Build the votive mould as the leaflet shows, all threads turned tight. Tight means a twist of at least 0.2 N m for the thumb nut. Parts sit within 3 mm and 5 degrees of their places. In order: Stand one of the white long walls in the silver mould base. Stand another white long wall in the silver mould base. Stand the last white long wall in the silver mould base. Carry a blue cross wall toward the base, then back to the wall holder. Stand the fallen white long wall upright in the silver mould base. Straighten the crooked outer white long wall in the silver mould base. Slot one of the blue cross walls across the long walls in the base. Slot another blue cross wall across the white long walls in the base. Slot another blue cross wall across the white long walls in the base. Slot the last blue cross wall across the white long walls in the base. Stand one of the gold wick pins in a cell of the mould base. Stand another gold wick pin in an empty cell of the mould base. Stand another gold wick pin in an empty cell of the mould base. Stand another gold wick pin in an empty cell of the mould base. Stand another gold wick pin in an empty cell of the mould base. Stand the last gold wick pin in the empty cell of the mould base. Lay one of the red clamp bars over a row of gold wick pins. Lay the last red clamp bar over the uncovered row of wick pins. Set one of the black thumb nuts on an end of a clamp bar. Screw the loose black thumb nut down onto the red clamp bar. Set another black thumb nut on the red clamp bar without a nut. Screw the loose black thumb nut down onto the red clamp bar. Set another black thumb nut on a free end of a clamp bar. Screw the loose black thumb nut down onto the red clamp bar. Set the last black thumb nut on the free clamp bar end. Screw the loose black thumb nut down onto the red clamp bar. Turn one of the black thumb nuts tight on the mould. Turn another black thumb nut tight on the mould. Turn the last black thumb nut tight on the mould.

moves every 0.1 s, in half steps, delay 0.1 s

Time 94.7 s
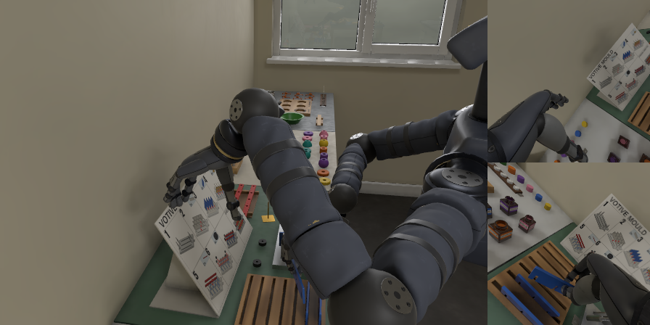C524 R532669477500600499401500487000t515539624i516555626m507544570r490541563l479540556e590618555 L482594418500600500585500447096t515512623i521394624m504394625r487393622l472396602e534584342

R513458601496446498500e578426599
R514470608496444498500t501503499r500500499
R514478608496444498500
R511484603497450500500e568432552
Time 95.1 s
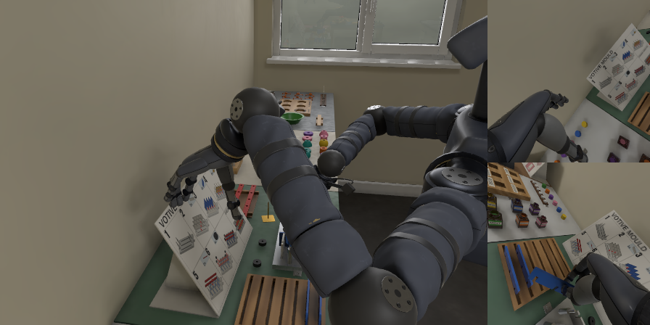C524 R536662498501600497414500449000t515539624i517555626m507544570r490541562l479540556e607602573 L483594418500600500585500447096t515512623i521394624m504394625r487393622l472396602e534584342

R509488597497454500500
R509492597497454500500
R510496595496452498500
R513502598496450498500
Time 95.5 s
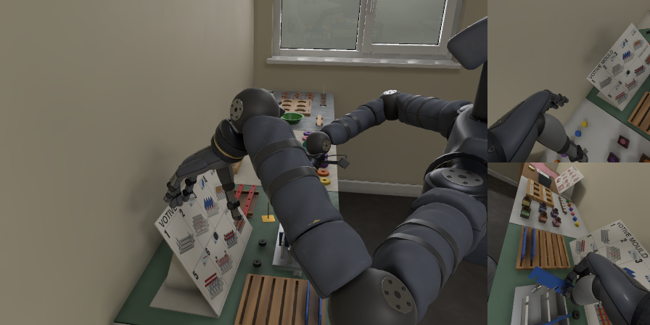C524 R538660519502600496435498424000t515538624i517555626m507544570r490541562l479540556e618597579 L483594418500600500585500447096t515512623i521394624m504394625r487393622l472396602e534584342

R513508601497446500500
R511516597496448501500
R510526577496454501500
R506534551497464500500
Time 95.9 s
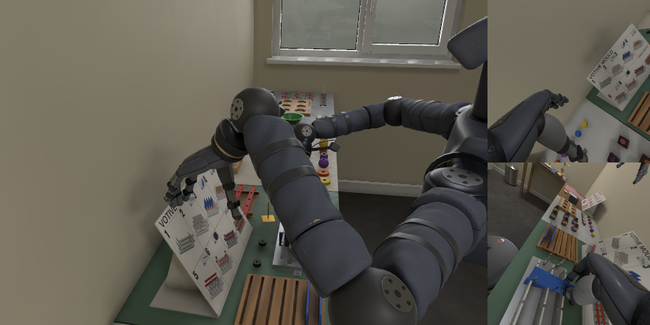C524 R541663539503600494466495406000t515538624i517555626m507544570r490541562l479540556e620603578 L483594418500600500585500447096t515512623i521394624m504394625r487393622l472396602e534584342

R503534524500478500500
R501528507503488500500
hold
R500504500
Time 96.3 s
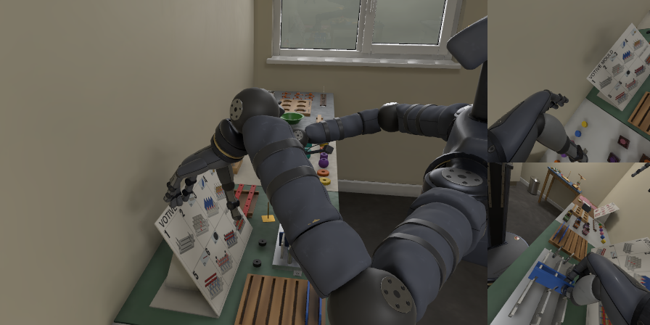C524 R541669542504600494477495403000t515538624i517555626m507544570r490541562l479540556e617606577 L483594418500600500585500447096t515512623i521394624m504394625r487393622l472396602e534584342

R500500500500500500500
hold
R500502500
R500504500499502501500
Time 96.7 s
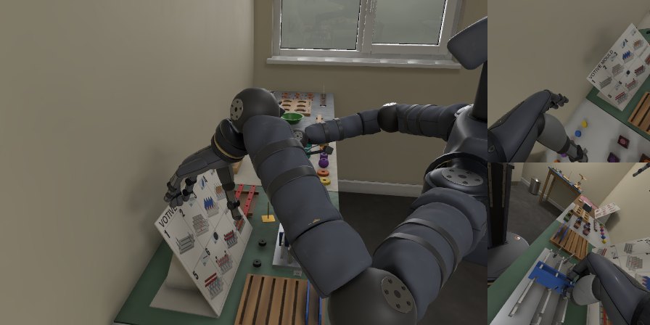C524 R541669542504600494477495403000t515538624i517555626m507544570r490541562l479540556e617606576 L483594418500600500585500447096t515512623i521394624m504394625r487393622l472396602e534584342

R501508501497504503500
R504510502496504504500
R504512502496504504500
R503514500496502504500
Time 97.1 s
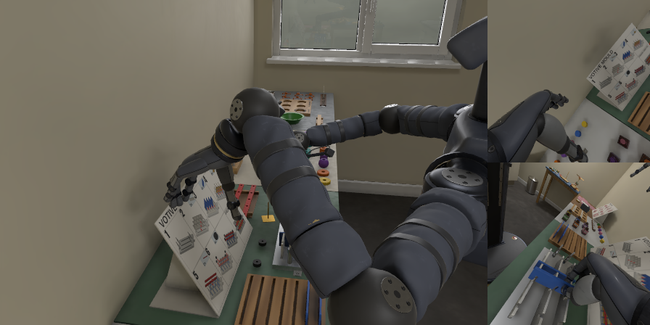C524 R541671542502600491475492404000t515538624i517555626m507544570r490541562l479540556e619608577 L483594418500600500585500447096t515512623i521394624m504394625r487393622l472396602e534584342

R501514499
R501518499500500503500
R501520499
R501520501
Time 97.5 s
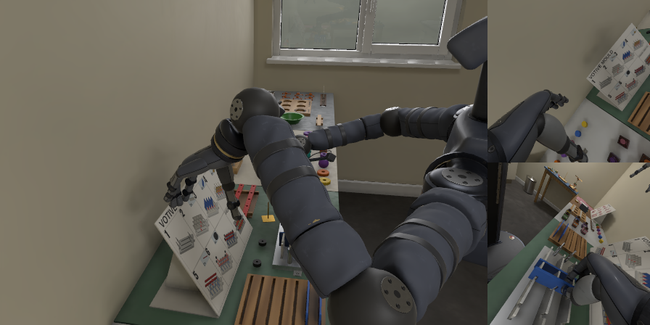C524 R542675542500600490475491404000t515538624i517555626m507544570r490541562l479540556e620610576 L483594418500600500585500447096t515512623i521394624m504394625r487393622l472396602e534584342

R500516500
hold
R500502500
hold
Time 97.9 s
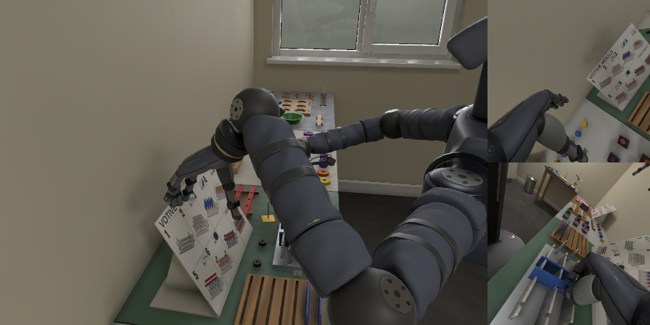C524 R541677542500600491475491404000t515538624i517555626m507544570r490541562l479540556e620611576 L483594418500600500585500447096t515512623i521394624m504394625r487393622l472396602e534584342

hold
hold
hold
R501500501501500501500
R501502501
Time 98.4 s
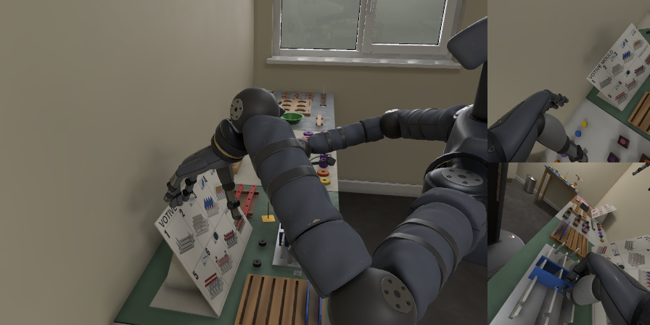C524 R541677542499600491475491404000t515538624i517555626m507544570r490541562l479540556e620611576 L483594418500600500585500447096t515512623i521394624m504394625r487393622l472396602e534584342

R500504500
R501506499
hold
R503504500
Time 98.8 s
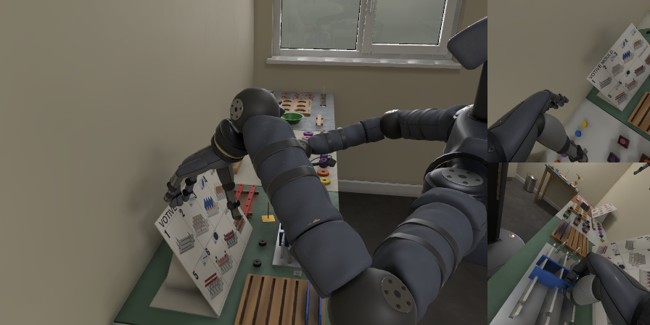C524 R542678542499600491475491404000t515538624i517555626m507544570r490541562l479540556e620612576 L483594418500600500585500447096t515512623i521394624m504394625r487393622l472396602e534584342

hold
R500504500
R499504501499500499500
R497506500499500496500
